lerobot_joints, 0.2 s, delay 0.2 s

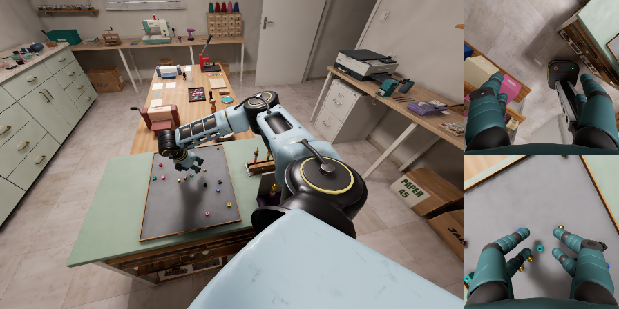R joints 82 52 -105 92 -116 80 28, 515 -346 62, 11 -36 -93, -95 -33 1, 34, tips 19 -25 131, 19 25 131, -19 25 131, -19 -26 131. L joints 123 71 -96 110 -71 110 -49, 403 319 359, 0 0 -100, 0 -100 0, 112, tips 19 66 131, 19 -66 131, -19 -66 131, -19 66 131. Torso joints 741. Base. Head -54 46. Camera 102 -65 622, 40 -57 -72, -81 -58 0
{"right_j1.pos": 82.4, "right_j2.pos": 52.3, "right_j3.pos": -104.7, "right_j4.pos": 92.5, "right_j5.pos": -116.4, "right_j6.pos": 79.6, "right_j7.pos": 28.2, "right_grip.pos": 31, "right_thumb_x.pos": 18.6, "right_thumb_y.pos": -25.3, "right_thumb_z.pos": 131.2, "right_index_x.pos": 18.6, "right_index_y.pos": 25.1, "right_index_z.pos": 131.5, "right_middle_x.pos": -18.6, "right_middle_y.pos": 25.2, "right_middle_z.pos": 131.0, "right_ring_x.pos": -18.6, "right_ring_y.pos": -25.6, "right_ring_z.pos": 131.2, "left_j1.pos": 122.7, "left_j2.pos": 70.9, "left_j3.pos": -96.0, "left_j4.pos": 109.7, "left_j5.pos": -71.1, "left_j6.pos": 109.7, "left_j7.pos": -48.6, "left_grip.pos": 100, "left_thumb_x.pos": 18.6, "left_thumb_y.pos": 66.1, "left_thumb_z.pos": 131.0, "left_index_x.pos": 18.6, "left_index_y.pos": -66.0, "left_index_z.pos": 131.1, "left_middle_x.pos": -18.6, "left_middle_y.pos": -66.1, "left_middle_z.pos": 131.1, "left_ring_x.pos": -18.6, "left_ring_y.pos": 66.1, "left_ring_z.pos": 131.0, "t1.pos": 741.0, "forward.pos": 0.0, "left.pos": 0.0, "turn_left.pos": 0.0, "pan.pos": -54.4, "tilt.pos": 45.9}

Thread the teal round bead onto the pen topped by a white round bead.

{"right_j1.pos": 82.7, "right_j2.pos": 50.9, "right_j3.pos": -106.5, "right_j4.pos": 90.9, "right_j5.pos": -116.2, "right_j6.pos": 77.7, "right_j7.pos": 29.1, "right_grip.pos": 30, "right_thumb_x.pos": 18.6, "right_thumb_y.pos": -25.3, "right_thumb_z.pos": 131.2, "right_index_x.pos": 18.6, "right_index_y.pos": 25.2, "right_index_z.pos": 131.4, "right_middle_x.pos": -18.6, "right_middle_y.pos": 25.3, "right_middle_z.pos": 131.0, "right_ring_x.pos": -18.6, "right_ring_y.pos": -25.7, "right_ring_z.pos": 131.1, "left_j1.pos": 123.0, "left_j2.pos": 70.7, "left_j3.pos": -95.8, "left_j4.pos": 109.2, "left_j5.pos": -70.8, "left_j6.pos": 110.1, "left_j7.pos": -48.6, "left_grip.pos": 100, "left_thumb_x.pos": 18.6, "left_thumb_y.pos": 66.1, "left_thumb_z.pos": 131.0, "left_index_x.pos": 18.6, "left_index_y.pos": -66.0, "left_index_z.pos": 131.1, "left_middle_x.pos": -18.6, "left_middle_y.pos": -66.1, "left_middle_z.pos": 131.1, "left_ring_x.pos": -18.6, "left_ring_y.pos": 66.1, "left_ring_z.pos": 131.0, "t1.pos": 737.4, "forward.pos": 0.0, "left.pos": 0.0, "turn_left.pos": 0.0, "pan.pos": -54.4, "tilt.pos": 45.9}
